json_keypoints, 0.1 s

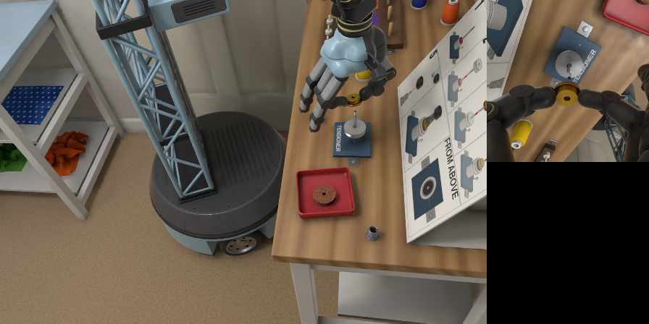R 340 -552 111, 0 0 -100, -100 -3 0, 25, tips 0 -26 158, 30 95 176, 0 22 160, -30 95 176. Camera 74 -1185 767, 1 65 -76, 96 -22 -17
{"arm": {"points": [339.7, -551.9, 230.9, 362.6, -551.1, 111.0, 317.8, -552.4, 110.8], "thumb": [0.0, -26.2, 157.9], "index": [30.3, 94.7, 176.5], "middle": [0.0, 21.9, 160.0], "ring": [-30.3, 94.7, 176.1]}}

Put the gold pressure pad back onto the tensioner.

{"arm": {"points": [339.8, -558.3, 229.6, 355.0, -553.9, 109.7, 324.9, -554.8, 109.7], "thumb": [0.0, -19.6, 154.8], "index": [30.3, 95.2, 176.2], "middle": [0.0, 11.9, 155.6], "ring": [-30.3, 95.3, 175.9]}}
